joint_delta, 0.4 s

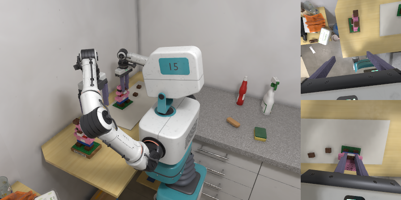R joints 107 47 -92 67 -84 105 -152, 544 -374 153, 0 -1 -100, 14 99 -1, 31. L joints 161 30 -118 87 148 -109 51, 331 173 379, 0 0 -100, 0 -100 0, 128. Torso joints 341. Base. Camera -286 838 1004, 39 -74 -55, -89 -46 0

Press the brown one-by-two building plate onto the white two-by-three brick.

R495495499490497495495490 B500500500
